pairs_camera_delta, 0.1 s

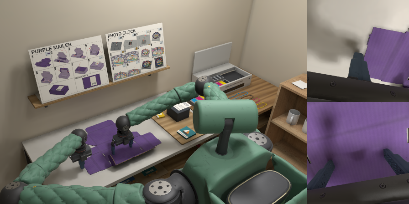R -187 281 1868, -10 78 62, 81 -29 50, 110. L -393 355 1723, -4 83 55, 81 -29 50, 0. Base. Camera 1285, 4 -83 -55

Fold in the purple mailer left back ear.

R: position x=+1 y=+8 z=+6 rotation rx=+0.5 ry=+0.5 rz=-0.4 grip=+1 | L: position x=+1 y=+10 z=+12 rotation rx=+0.1 ry=+0.1 rz=+0.0 grip=+1 | base forward=+0 left=+0 turn_left=+0.0
